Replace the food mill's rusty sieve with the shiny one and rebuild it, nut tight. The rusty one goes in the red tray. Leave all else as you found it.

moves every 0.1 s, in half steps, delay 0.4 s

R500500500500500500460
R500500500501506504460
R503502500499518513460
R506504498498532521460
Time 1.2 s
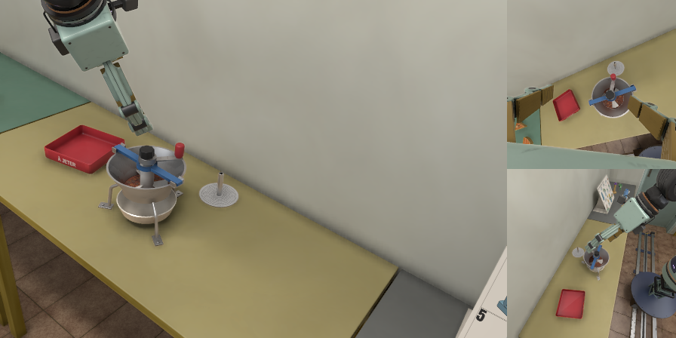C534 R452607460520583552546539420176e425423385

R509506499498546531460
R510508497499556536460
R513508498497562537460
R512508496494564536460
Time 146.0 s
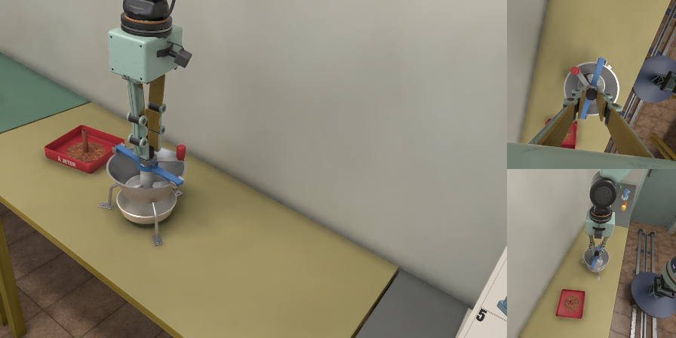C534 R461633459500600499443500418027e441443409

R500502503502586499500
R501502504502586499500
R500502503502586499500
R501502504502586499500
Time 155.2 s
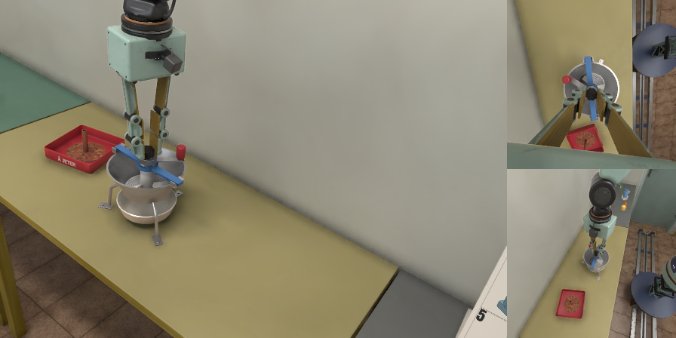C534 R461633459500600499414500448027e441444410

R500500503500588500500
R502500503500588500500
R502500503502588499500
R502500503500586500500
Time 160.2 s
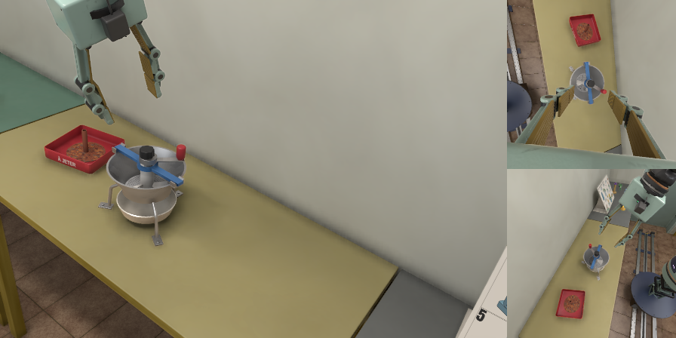C534 R456601445515593535574467558089e424416369

hold
hold
hold
hold
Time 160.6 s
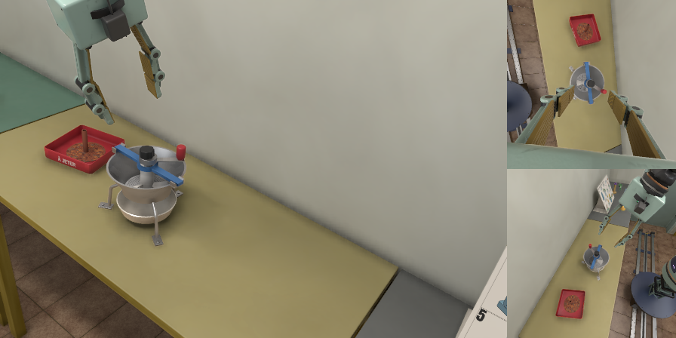C534 R456601445515593534574467558089e424416369

hold
hold
hold
hold
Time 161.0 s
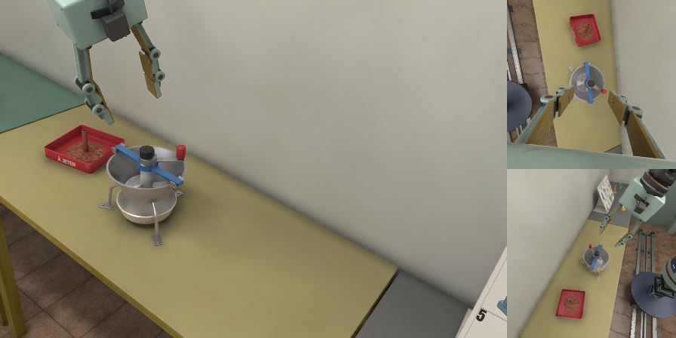C534 R456601445515593534574467558089e424416369

done
